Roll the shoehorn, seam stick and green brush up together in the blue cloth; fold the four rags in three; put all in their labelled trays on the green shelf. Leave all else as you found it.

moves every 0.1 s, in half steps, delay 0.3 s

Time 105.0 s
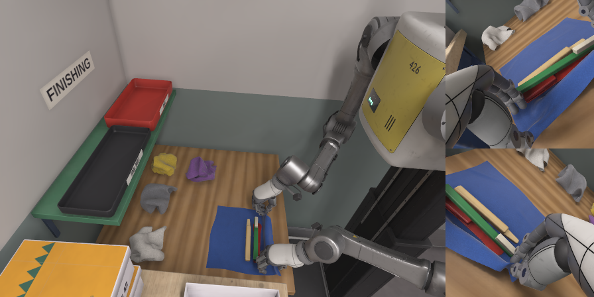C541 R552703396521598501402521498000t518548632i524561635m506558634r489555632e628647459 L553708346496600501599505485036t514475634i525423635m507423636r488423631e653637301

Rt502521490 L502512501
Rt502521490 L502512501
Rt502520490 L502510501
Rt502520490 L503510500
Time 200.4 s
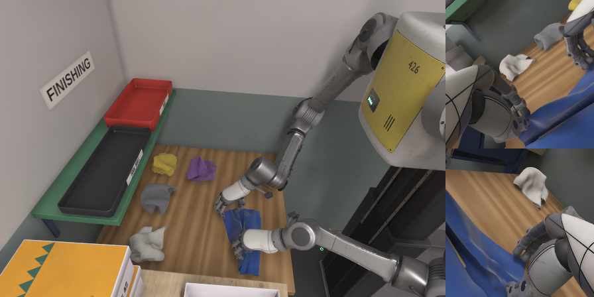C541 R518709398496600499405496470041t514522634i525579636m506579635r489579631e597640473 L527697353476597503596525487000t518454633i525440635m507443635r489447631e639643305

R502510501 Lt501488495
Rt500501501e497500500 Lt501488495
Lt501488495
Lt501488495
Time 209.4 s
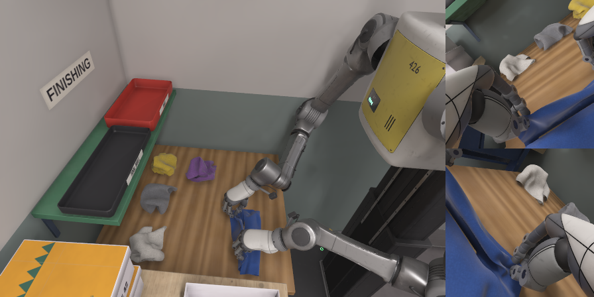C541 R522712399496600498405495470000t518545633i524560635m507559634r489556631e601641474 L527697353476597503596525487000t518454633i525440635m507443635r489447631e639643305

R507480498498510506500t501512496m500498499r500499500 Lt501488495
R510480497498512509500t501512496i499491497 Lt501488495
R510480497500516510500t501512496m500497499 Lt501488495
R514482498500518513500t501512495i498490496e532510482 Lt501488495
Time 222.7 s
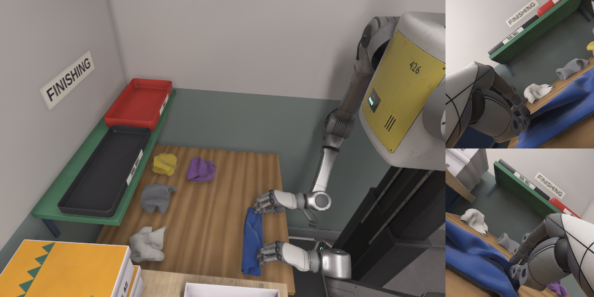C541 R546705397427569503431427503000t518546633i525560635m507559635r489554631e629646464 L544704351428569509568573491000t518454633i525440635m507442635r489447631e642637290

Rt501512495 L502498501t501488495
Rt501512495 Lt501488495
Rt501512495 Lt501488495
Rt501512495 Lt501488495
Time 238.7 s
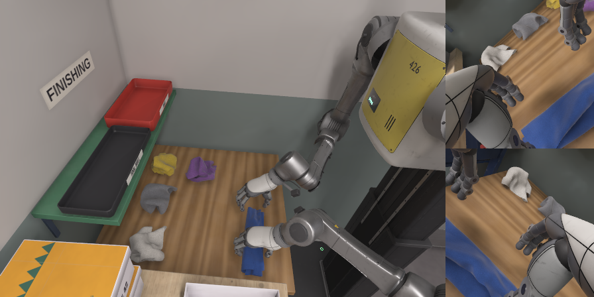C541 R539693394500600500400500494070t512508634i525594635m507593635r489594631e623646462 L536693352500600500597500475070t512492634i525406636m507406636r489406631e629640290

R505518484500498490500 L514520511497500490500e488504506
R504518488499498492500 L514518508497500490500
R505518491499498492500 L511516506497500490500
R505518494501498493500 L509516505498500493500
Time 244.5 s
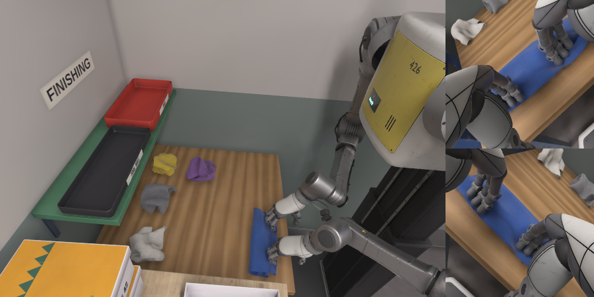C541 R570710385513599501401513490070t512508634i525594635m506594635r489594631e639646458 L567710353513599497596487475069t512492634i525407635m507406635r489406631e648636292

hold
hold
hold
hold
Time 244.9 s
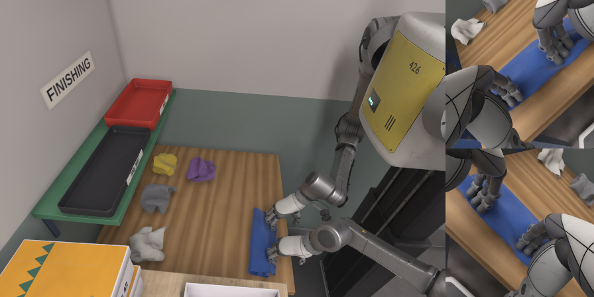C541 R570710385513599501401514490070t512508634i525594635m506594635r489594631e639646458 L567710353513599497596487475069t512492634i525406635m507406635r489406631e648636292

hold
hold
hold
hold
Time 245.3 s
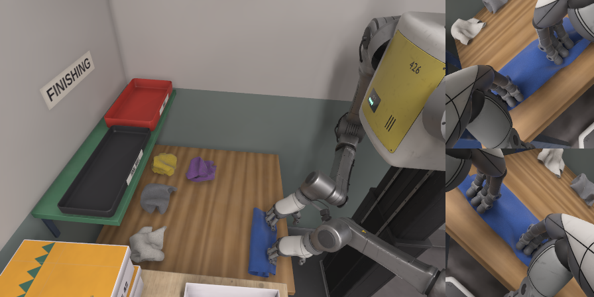C541 R570710385513599501401514490070t512508634i525594635m506594635r489594631e639646458 L567710353513599497596487475069t512492634i525406635m507406635r489406631e648636292

hold
hold
hold
hold
hold
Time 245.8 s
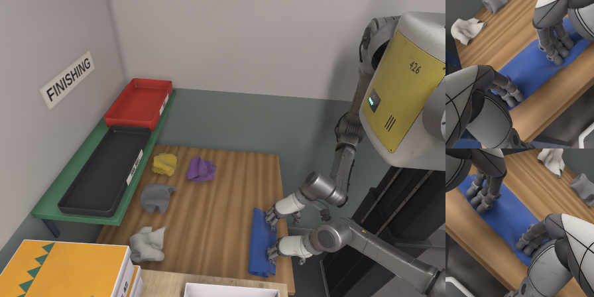C541 R570710385513599501401514490070t512508634i525594635m506594635r489594631e639646458 L567710353513599497596487475069t512492634i525406635m507406635r489406631e648636292

hold
hold
hold
hold
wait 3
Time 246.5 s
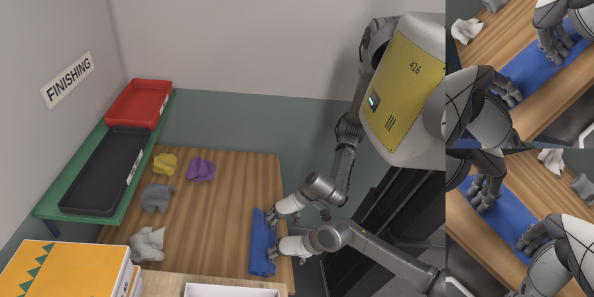C541 R570710385513599501401514490070t512508634i525594635m506594635r489594631e639646458 L567710353513599497596487475069t512492634i525406635m507406635r489406631e648636292

hold
hold
hold
hold
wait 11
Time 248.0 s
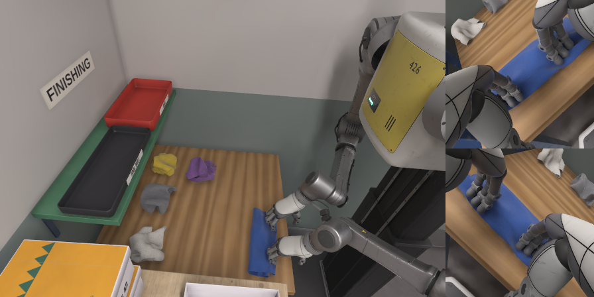C541 R570710385513599501401514490070t512508634i525594635m506594635r489594631e639646458 L567710353513599497596487475069t512492634i525406635m507406635r489406631e648636292

hold
hold
hold
hold
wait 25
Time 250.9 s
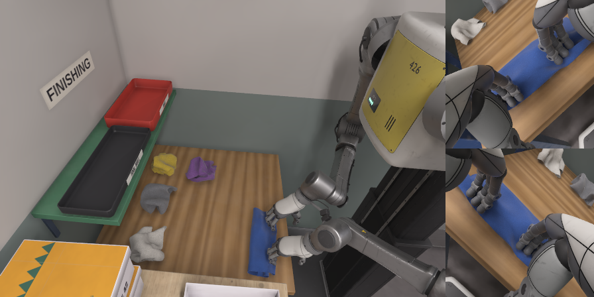C541 R570710385513599501401514490070t512508634i525594635m506594635r489594631e639646458 L567710353513599497596487475069t512492634i525406635m507406635r489406631e648636292

hold
hold
hold
hold
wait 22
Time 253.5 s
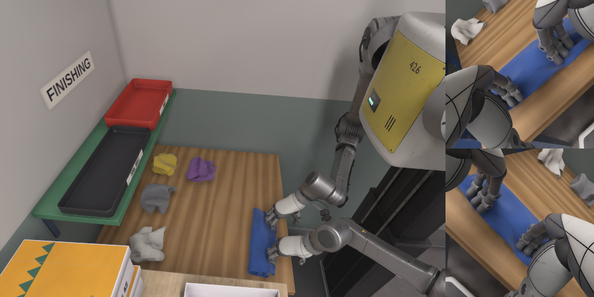C541 R570710385513599501401514490070t512508634i525594635m506594635r489594631e639646458 L567710353513599497596487475069t512492634i525406635m507406635r489406631e648636292

hold
hold
hold
hold
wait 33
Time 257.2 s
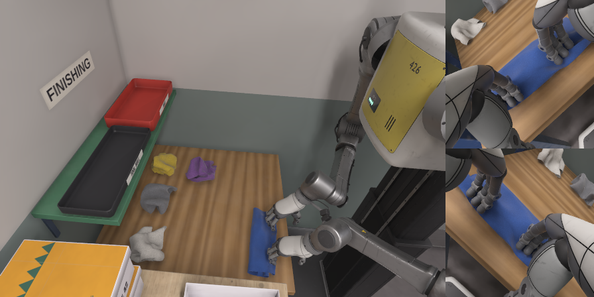C541 R570710385513599501401514490070t512508634i525594635m506594635r489594631e639646458 L567710353513599497596487475069t512492634i525406635m507406635r489406631e648636292

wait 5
R507498501
R514498498
R518500499
R518500499
R517500501
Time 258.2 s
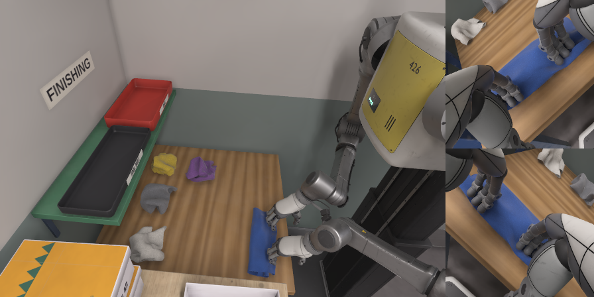C541 R571709385513599501401514490070t512508634i525594635m506594635r489594631e640646458 L567710353513599497596487475069t512492634i525406635m507406635r489406631e648636292

R516500500e506498505
R516500500
R516500500
R511500499
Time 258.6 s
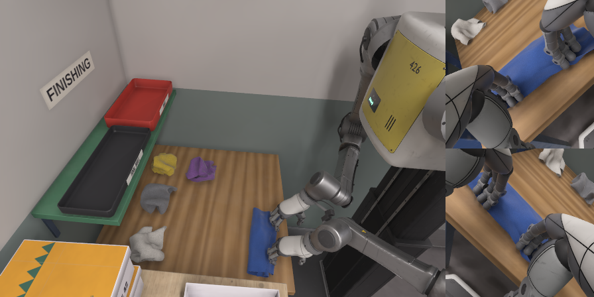C541 R574710385513599501401513491070t512508634i525594635m506594635r489594631e643645458 L567710353513599497596487475069t512492634i525406635m507406635r489406631e648636292

hold
hold
hold
hold
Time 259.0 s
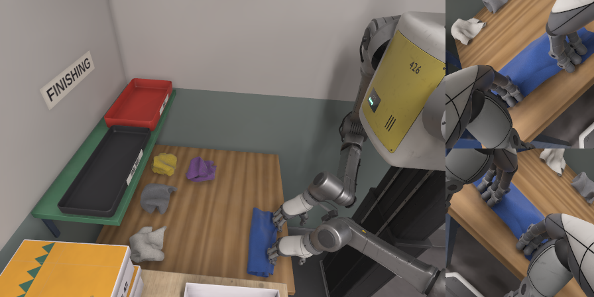C541 R577710384513599501401513491070t512508634i525594635m506594635r489594631e644645458 L567710353513599496596487475069t512492634i525406635m507406635r489406631e648636292

hold
hold
hold
hold
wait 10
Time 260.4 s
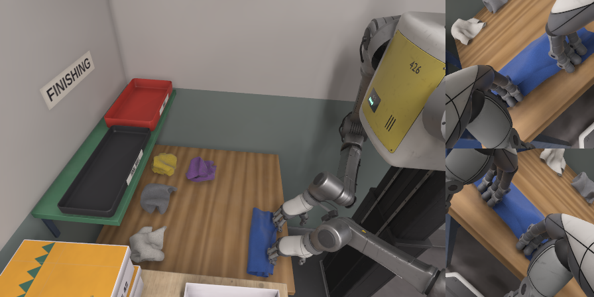C541 R577710384514599501401514491070t512508634i525594635m506594635r489594631e644645458 L567710353513599497596487475069t512492634i525406635m507406635r489406631e648636292

hold
hold
hold
hold
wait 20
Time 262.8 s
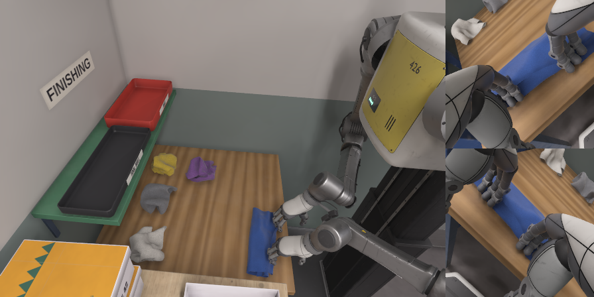C541 R577710384514599501401514491070t512508634i525594635m506594635r489594631e644645458 L567710353513599497596487475069t512492634i525406635m507406635r489406631e648636292

hold
hold
hold
hold
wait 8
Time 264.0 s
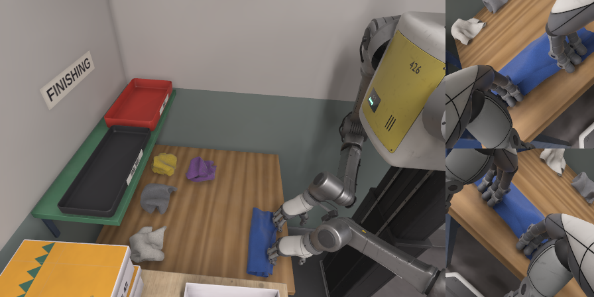C541 R577710384514599501401514491070t512508634i525594635m506594635r489594631e644645458 L567710353513599497596487475069t512492634i525406635m507406635r489406631e648636292

hold
R500490503 L502488501
R499482504 L502476501
R498480506 L502470501
R495486506500502500500 L500468500t500501499i500501500m500502500r500502500
R487492510500508500500 L496464499500502503500t501497500i500505500m500505500r500505500
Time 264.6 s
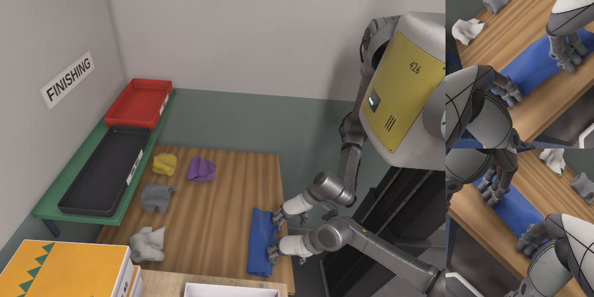C541 R577709385513599501401514491070t512508634i525594635m506594635r489594631e644645458 L567709353513599497596487475069t512492634i525406635m507406635r489406631e649636292

R479498514500512500500 L491460498501504506500t501494500i500508500m500508500r500508500
R475500516500516500500 L481456495502506507500t502491500i500510500m500510500r500510500
R476500514500516500500 L469454494502506507500t502489500i500510500m500506500r500510500
R487502507500510500500 L458450492502504507500t502491500i500505500m500505500r500505500
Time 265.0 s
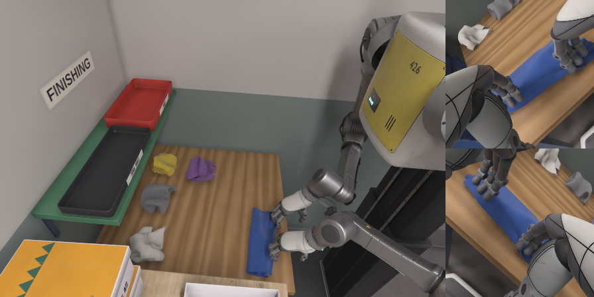C541 R575706386514599501401514493070t512508634i525594635m506594635r489594631e644645459 L567702353512599497596488475067t512492634i525408635m507409635r489408631e649635291

R495506503 L449448490502504507500t500497500i500504500m500504500r500503500e455502472
R500510500 L442444487502504507500t500497500
R501510498 L434440486502506507500t500497500i500504500m500501500
R501508498 L427436486502506507500t500499500i500501500m500501500
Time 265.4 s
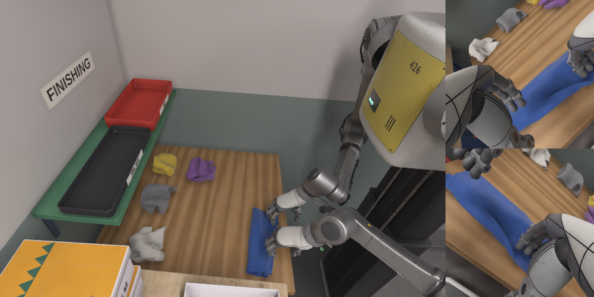C541 R571707389514599499401514503070t512508634i525594635m506594635r489594631e644645456 L559691352506600498595493471044t514479634i525420636m506419635r489419631e646634287

R501506498 L427436486502504507500i500499500
R500504497 L452458490501502506500
R501502496e493502499
R502498491
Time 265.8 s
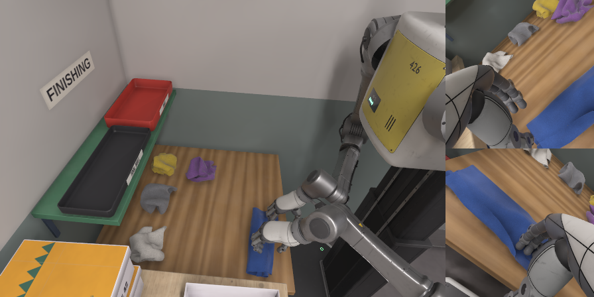C541 R570709388514599500401514503070t512508634i525594635m506594635r489594631e644645456 L545679348501600500594499467039t514477634i525423636m506421635r489420631e633635281

R503498490
R502498484
R500500480
R500498477
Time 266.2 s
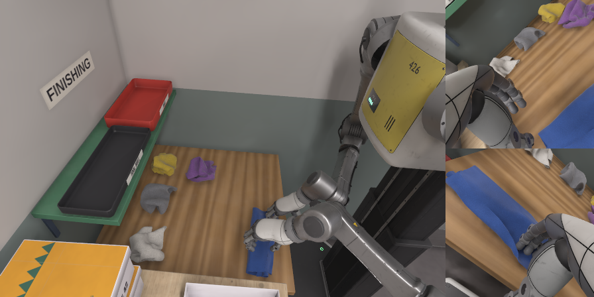C541 R570709386514599500401514503070t512508634i525594635m506594635r489594631e643646455 L541675347500600500594500467040t514478634i525421636m506422635r489420631e627635279

R500498474 L502498501
R499498472
R499498469
R500500467
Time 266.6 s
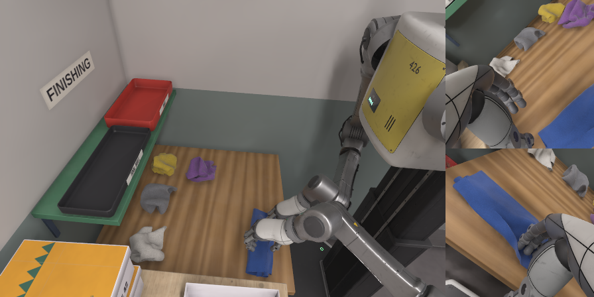C541 R570709382514599500401514503070t512508634i525594635m506594635r489594631e642646452 L541676347500600500594500467040t514478634i525421636m506422635r489420631e628635279

R501498463e488502473
R501498463e485502473
R500498464
R502500478
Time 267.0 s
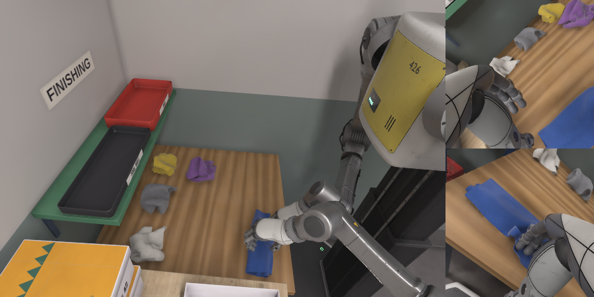C541 R570709375514599500401514503070t512508634i525594635m506594635r489594631e641647446 L541675347500600500594500467040t514478634i525421636m506422635r489420631e628635279

hold
hold
hold
hold
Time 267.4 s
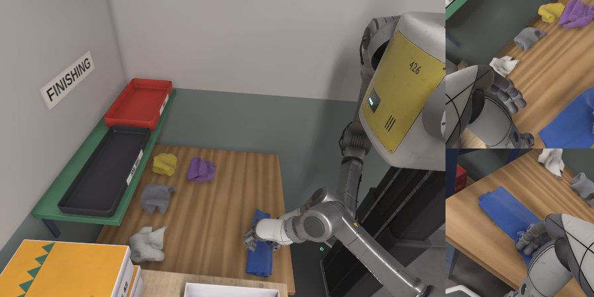C541 R570709369514599500401514503070t512508634i525594635m506594635r489594631e638647440 L541675347500600500594500467040t514478634i525421636m506422635r489420631e628635279

hold
hold
hold
hold
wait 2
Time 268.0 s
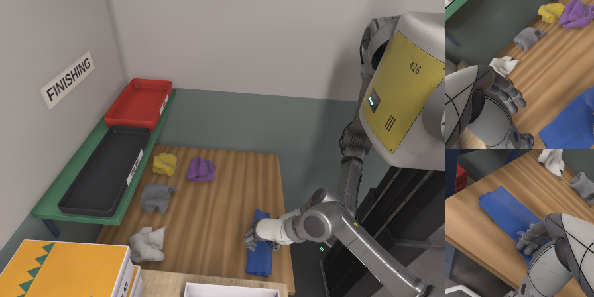C541 R570709369514599500401514503070t512508634i525594635m506594635r489594631e638647440 L541675347500600500594500467040t514478634i525421636m506422635r489420631e628635279

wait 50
R502502507
R504504511
R504504514
R504500514
R505498517
R504498518
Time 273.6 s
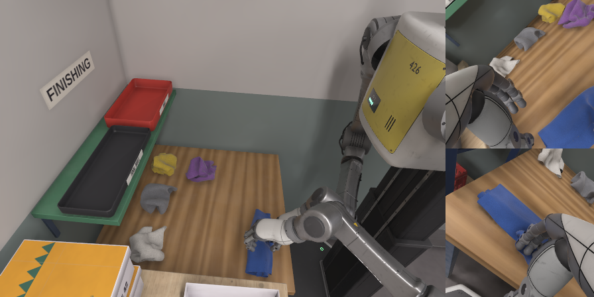C541 R570710370514599500401514503070t512508634i525594635m506594635r489594631e639647441 L541675347500600500594500467040t514478634i525421636m506422635r489420631e628635279

R504500521
R503500522
R503498525
R502498527
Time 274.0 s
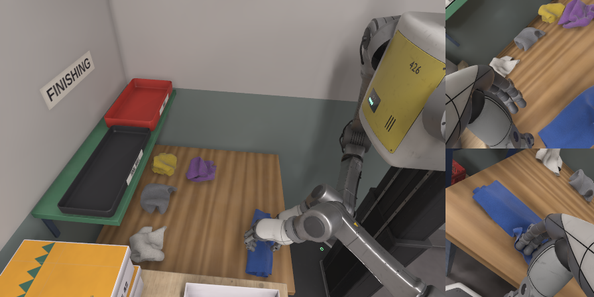C541 R571710374514599500401514503070t512508634i525594635m506594635r489594631e640647444 L541675347500600500594500467040t514478634i525421636m506422635r489420631e628635279

R505500529
R503500528
R504498518
hold
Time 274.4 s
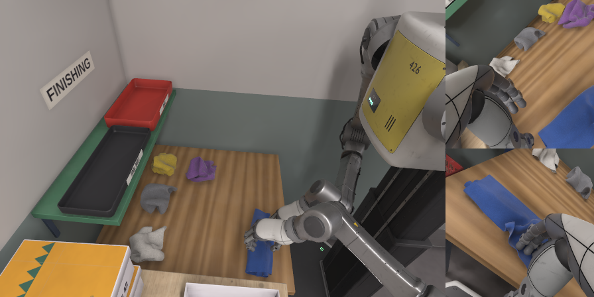C541 R571710379514599499401514503070t512508634i525594635m506594635r489594631e642646448 L541675347500600500594500467040t514478634i525421636m506422635r489420631e628635279

R503500502
R502500501
hold
hold
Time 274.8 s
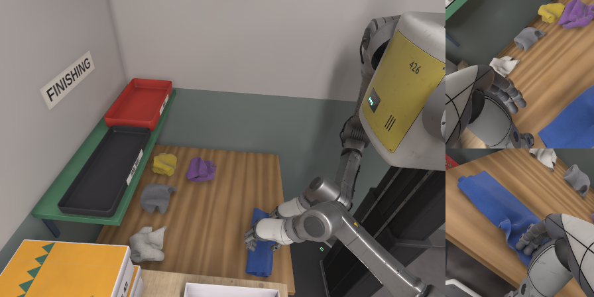C541 R571710382514599499401514503070t512508634i525594635m506594635r489594631e643646451 L541675347500600500594500467040t514478634i525421636m506422635r489420631e628635279

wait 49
R503500512
R505498522e503498522
R506498525e503498525
R505498522e504498521
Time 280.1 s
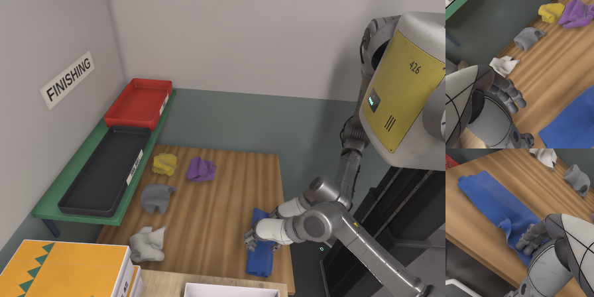C541 R571710382514599500401514503070t512508634i525594635m506594635r489594631e643646451 L541675347500600500594500467040t514478634i525421636m506422635r489420631e628635279

R505500517
R503500510
R502494504
R502486501
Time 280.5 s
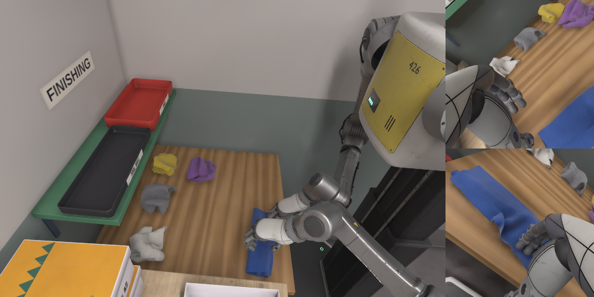C541 R572710386514599499401514503070t512508634i525594635m506594635r489594631e644646455 L541675348500600500594500467040t514478634i525421636m506422635r489420631e628635279

R500478503
R499476502
R494474495
R489476489
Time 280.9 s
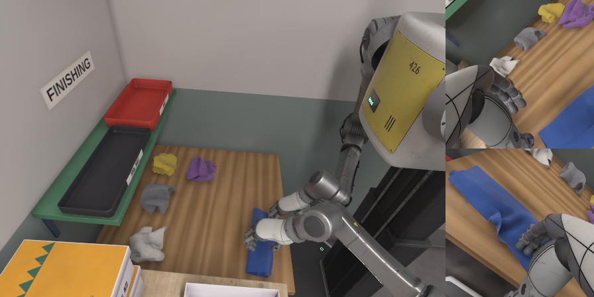C541 R572708387514599500401514503070t512508634i525594635m506594635r489594631e644645456 L541675347500600500594500467040t514478634i525421636m506422635r489420631e628635279

R478476480
R468476472
R460474463
R460474461e457508461
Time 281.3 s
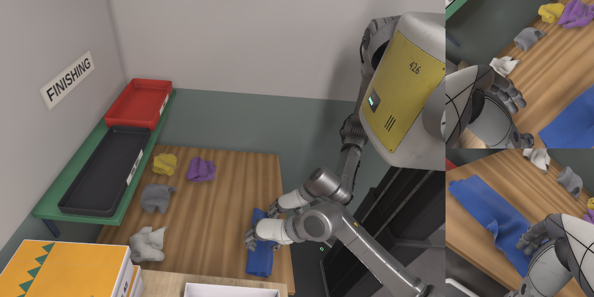C541 R571704386514599499401514503070t512508634i525594635m506594635r489594631e644646454 L541675347500600500594500467040t514478634i525421636m506422635r489420631e628635279

R474482472
hold
hold
hold
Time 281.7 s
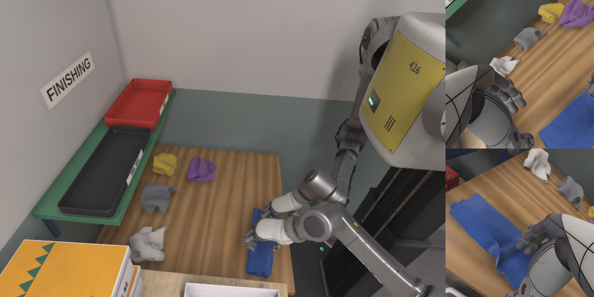C541 R563699379514599499401514503070t512508634i525594635m506594635r489594631e637647447 L541675347500600500594500467040t514478634i525421636m506422635r489420631e628635279

hold
R491506475500504500500
R483512451500510500500
R479514443499512502500
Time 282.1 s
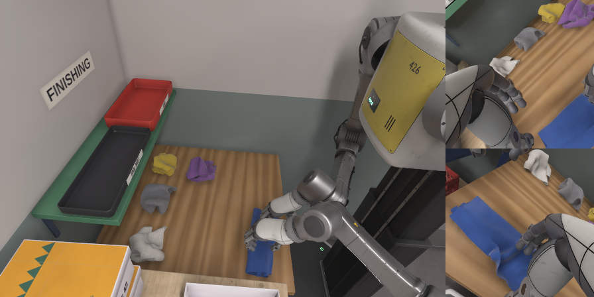C541 R562698377514599500401514503070t512508634i525594635m506594635r489594631e635647446 L541675347500600500594500467040t514478634i525421636m506422635r489420631e628635279

R484514449499510502500e464498459
R490514464500510500500e462500477
R493514479500510500500e468500485
R497514490e480500497
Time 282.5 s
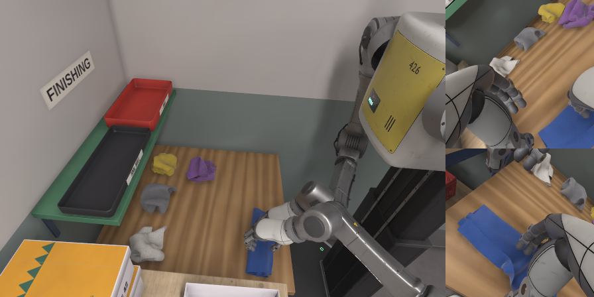C541 R558701368514599499401514509070t512508634i525594635m506594635r489594631e632647437 L541676347500600500594500467040t514478634i525421636m506422635r489420631e628635279

R500514497499502502500e481500508
R503516502e482502514
R503516502e482502514
R502512501e487500507
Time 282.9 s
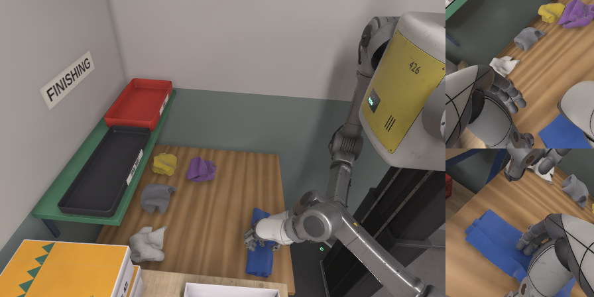C541 R557704363514599498402514514070t512508634i525594635m506594635r489594631e626647433 L541675347500600500594500467040t514478634i525421636m506422635r489420631e628635279

R503510502
R509506502
R514506501
R520506500i500499500
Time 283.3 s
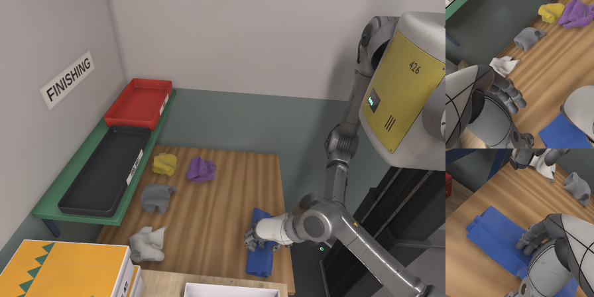C541 R557707363513599498402513515070t512508634i525594635m506594635r489594631e622647435 L541675347500600500594500467040t514478634i525421636m506422635r489420631e628635279

R523508500
R524510501i500497500
R524510501
R526510503i500496501
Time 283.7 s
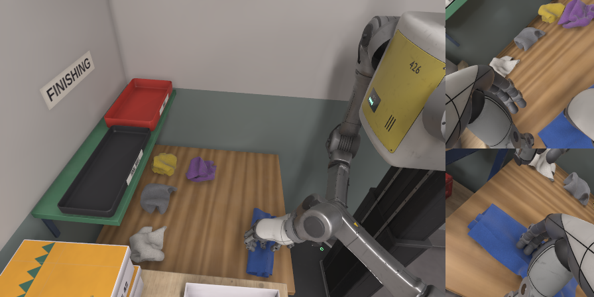C541 R559707363512599498402512514071t512508634i525596635m506594635r489594631e624647436 L541676347500600500594500467040t514478634i525421636m506422635r489420631e628635279

R526512503m501499501
R526512503i500496501
R523506500i500497500
R521502499i500499500m500501500
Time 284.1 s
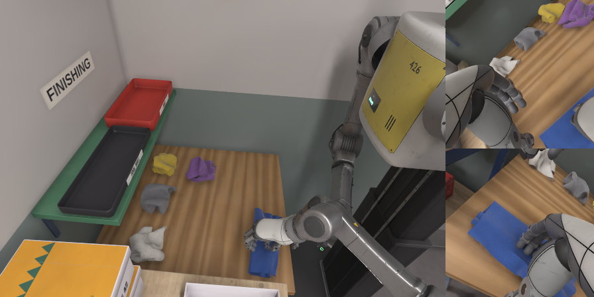C541 R563708363511599498402512514071t512508634i525595635m506594635r489594631e626647436 L541676347500600500594500467040t514478634i525421636m506422635r489420631e628635279

R521500499i500501500
R523500500i500502500
R523498500i500502500e509500505
R523498500e508500503
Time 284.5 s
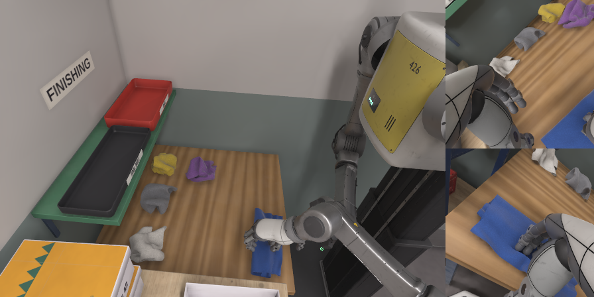C541 R567709363513599498402513514069t512508634i525591636m507593636r489594631e629647436 L541675347500600500594500467040t514478634i525421636m506422635r489420631e628635279

R521500499e509500502
R514500501
hold
hold
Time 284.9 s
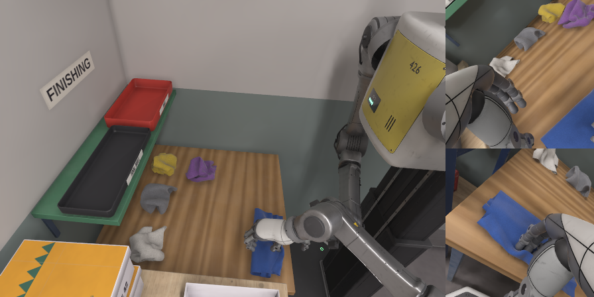C541 R572709362513599498402513514070t512508634i525593636m507594636r489594631e632647437 L541675347500600500594500467040t514478634i525421636m506422635r489420631e628635279

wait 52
R502496501
R502494501
R503494500
R503496500
